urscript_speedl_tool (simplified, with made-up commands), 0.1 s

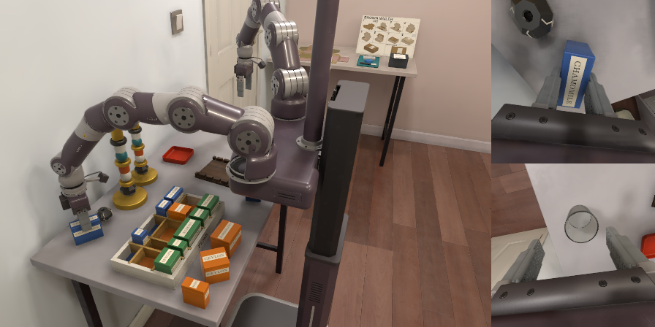R 0 575 1563, 0 100 0, -35 0 -94, 94. L -499 749 847, 0 100 0, 54 0 -84, 37. Base. Camera 813, 0 53 85, 100 -1 0

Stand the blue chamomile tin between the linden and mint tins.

right: speedl(in_tool([0.000, 0.000, 0.000, 0.00, 0.00, 0.00]), a=5)
right: rq_move(0)
left: speedl(in_tool([-0.002, 0.001, -0.035, 0.00, 0.00, 0.00]), a=5)
left: rq_move(182)
set_base([0.000, 0.000, 0.00])
